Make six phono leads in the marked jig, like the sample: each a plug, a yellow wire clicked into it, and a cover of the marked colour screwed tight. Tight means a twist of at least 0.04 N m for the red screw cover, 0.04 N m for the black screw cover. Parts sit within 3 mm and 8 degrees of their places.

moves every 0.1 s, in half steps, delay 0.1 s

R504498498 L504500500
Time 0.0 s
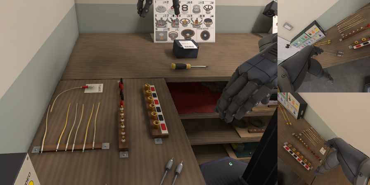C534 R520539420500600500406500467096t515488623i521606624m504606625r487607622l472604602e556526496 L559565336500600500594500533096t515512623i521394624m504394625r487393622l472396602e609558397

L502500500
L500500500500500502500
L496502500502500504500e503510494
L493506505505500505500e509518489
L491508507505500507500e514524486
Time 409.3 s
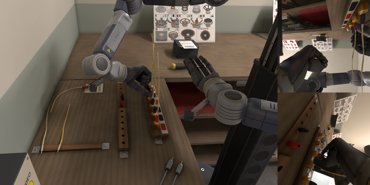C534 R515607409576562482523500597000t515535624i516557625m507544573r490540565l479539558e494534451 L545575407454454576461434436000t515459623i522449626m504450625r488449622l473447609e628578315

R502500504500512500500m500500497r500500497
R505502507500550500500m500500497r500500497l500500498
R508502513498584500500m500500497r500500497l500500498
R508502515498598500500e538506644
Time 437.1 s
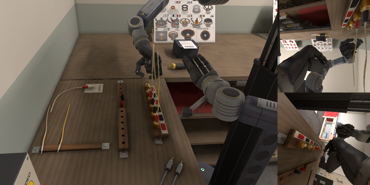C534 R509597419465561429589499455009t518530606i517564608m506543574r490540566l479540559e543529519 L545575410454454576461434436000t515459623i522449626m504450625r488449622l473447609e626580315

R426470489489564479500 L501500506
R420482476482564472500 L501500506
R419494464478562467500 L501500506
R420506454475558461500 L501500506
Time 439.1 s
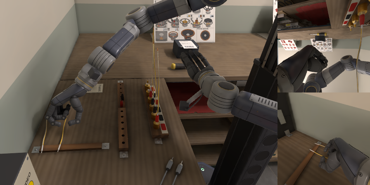C534 R448615365502589455402493482008t518530606i517564608m506543574r490540566l479539560e503558465 L544575417454454576461434436000t515459623i522449626m504450625r488449622l473447609e621584317

R488512467506508497500 L502500504
R494506483 L502500504
R500500496
hold
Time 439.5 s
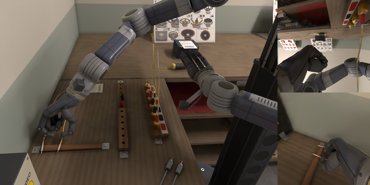C534 R445618358504591458400500490008t518530606i518564608m506543574r490540566l479539560e501557454 L544575418454454576461434436000t515459623i522449626m504450625r488449622l473447609e620585317

hold
hold
hold
R509510491500504500500
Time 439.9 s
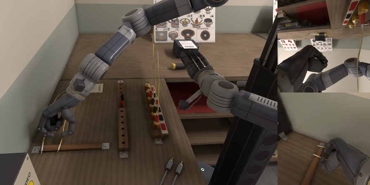C534 R445618358504591458400500490008t518530606i518564608m506543574r490540566l479539560e501557454 L544575418454454576461434436000t515459623i522449626m504450625r488449622l473447609e620585317

R514522482500508500500
R512522482
R506518485
R501510492
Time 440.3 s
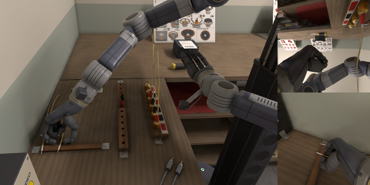C534 R447622355503591458400500494008t518530606i518564608m506543574r490540566l479539560e502559450 L544575418454454576461434436000t515459623i522449626m504450625r488449622l473447609e620585317

R501506496500502500500
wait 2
R502504500
hold
Rt499503500i500496500
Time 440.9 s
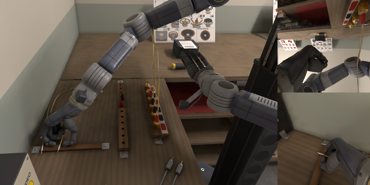C534 R447623354502591458400500494008t518530606i518564607m506543574r490540566l479539560e503560448 L544575418454454576461434436000t515459623i522449626m504450625r488449622l473447609e620585317

Rt500504500
Ri501495500
Rt500503500i501495500
hold
